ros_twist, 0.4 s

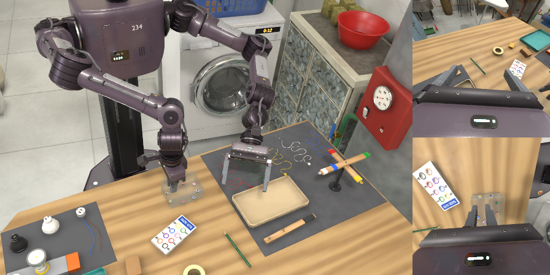R 559 -19 882, 0 0 -100, -100 3 0, 18. L 700 154 961, 69 -51 -52, -59 -80 0, 110. Camera 1280 -311 1850, -63 35 -70, 44 89 5

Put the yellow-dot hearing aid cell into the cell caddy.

right_twist: {linear: {x: 0.000, y: 0.002, z: -0.089}, angular: {x: 0.01, y: 0.00, z: 0.00}}
right_gripper: {position: 0.018}
left_twist: {linear: {x: 0.000, y: 0.000, z: 0.000}, angular: {x: 0.00, y: 0.00, z: 0.00}}
left_gripper: {position: 0.110}
